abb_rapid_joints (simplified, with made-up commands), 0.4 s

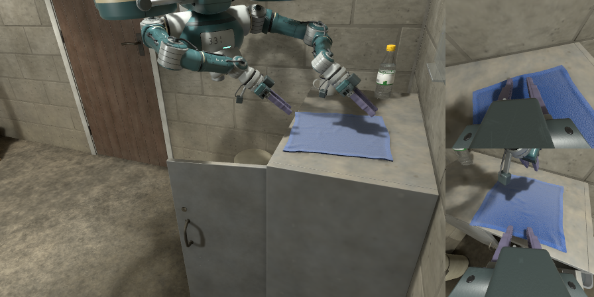R joints 84 4 -109 101 35 -39 64, 329 168 988, 34 66 -67, 89 -46 0, 30. L joints 62 59 -78 94 23 -69 88, 481 397 988, 61 47 -64, 61 -79 0, 30. Torso joints 627. Camera 1237 -397 1435, -82 29 -49, 36 93 -7
T_ROB_R: MoveAbsJ [84.1,4.5,-109.4,100.9,35.3,-38.8,63.9], v10, fine, tool0;
T_ROB_R: g_MoveTo 29.8;
T_ROB_L: MoveAbsJ [62.1,58.9,-78.3,93.5,23.5,-69.4,87.6], v10, fine, tool0;
T_ROB_L: g_MoveTo 29.9;
Set_torso [627.2];

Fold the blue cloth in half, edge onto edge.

T_ROB_R: MoveAbsJ [85.2,4.7,-108.9,101.7,36.6,-39.3,63.6], v30, fine, tool0;
T_ROB_L: MoveAbsJ [63.2,59.4,-78.3,94.4,24.4,-70.2,87.0], v30, fine, tool0;
Set_torso [609.4];
